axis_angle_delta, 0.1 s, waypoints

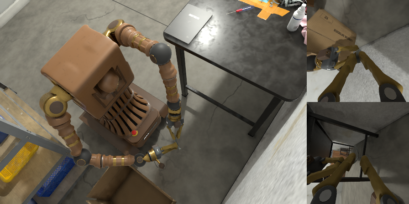R 520 -20 379, 48 85 -22, -8 -20 -98, 14. L 501 23 420, 32 -51 -80, 57 78 -27, 8. Camera 791 -197 1681, -37 23 -90, 78 60 -17

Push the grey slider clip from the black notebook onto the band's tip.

right position: 0.6 0.8 -0.3; rotation: -0.35 -0.15 0.92 0.3
left position: 0.1 0.0 0.0; rotation: 0.57 0.09 -0.81 0.5; gripper: 0.0
